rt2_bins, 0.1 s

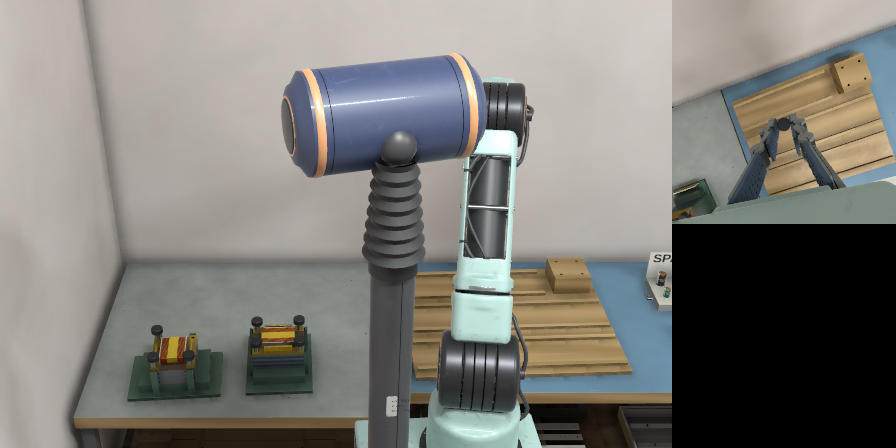R 628 -130 190, 24 -3 -97, -13 -99 0, 21. Base. Camera -963 244 1170, 85 -4 -52, -6 -100 -1

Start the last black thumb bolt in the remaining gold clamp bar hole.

0 122 150 128 128 129 138 233 128 128 128
